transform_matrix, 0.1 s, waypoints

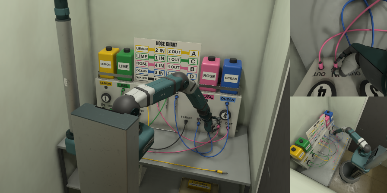R 758 -266 92, 82 -47 -34, -20 32 -93, 15, tips 15 26 124, 15 68 125, 6 44 75. Base. Camera -816 -518 1072, 80 39 -45, 45 -90 1
matrix: -0.540 -0.200 0.817 0.758 -0.825 0.316 -0.468 -0.266 -0.165 -0.927 -0.336 0.092; gripper: 0.015; thumb: 0.015 0.026 0.124; index: 0.015 0.068 0.125; middle: 0.006 0.044 0.075
base: 0.000 0.000 0.000

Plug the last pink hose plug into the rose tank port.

matrix: -0.545 -0.187 0.817 0.757 -0.820 0.321 -0.474 -0.265 -0.173 -0.929 -0.328 0.093; gripper: 0.011; thumb: 0.015 0.030 0.124; index: 0.015 0.064 0.125
